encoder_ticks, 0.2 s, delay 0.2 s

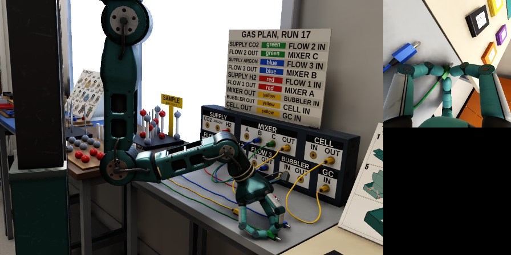R joints 18 -9 118 7 -72 103, 401 -173 10, 18 -62 -76, -72 -62 33, 16, tips 0 -17 137, 13 7 136, -15 8 137. Torso joints 725. Base. Camera -50 -882 456, 31 93 -22, 95 -31 3
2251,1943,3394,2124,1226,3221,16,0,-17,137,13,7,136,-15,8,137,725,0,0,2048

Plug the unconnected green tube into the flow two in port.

2251,1943,3394,2123,1226,3221,0,0,-12,133,6,3,131,-8,4,132,725,0,0,2048
